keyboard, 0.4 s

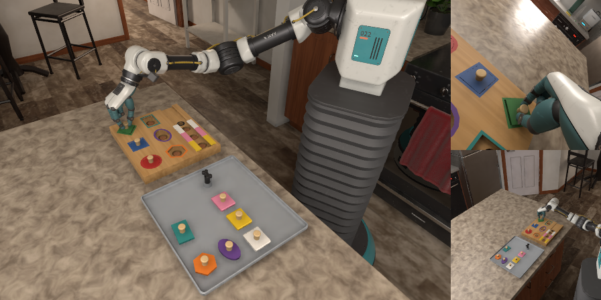R -343 612 872, 0 100 -5, -71 -4 -70, 4, tips 15 32 124, 16 56 126, 6 45 63, -10 42 56, -22 42 51. Base. Camera 662, -1 64 77, 100 1 0

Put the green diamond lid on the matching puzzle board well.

> f4 s1 x3
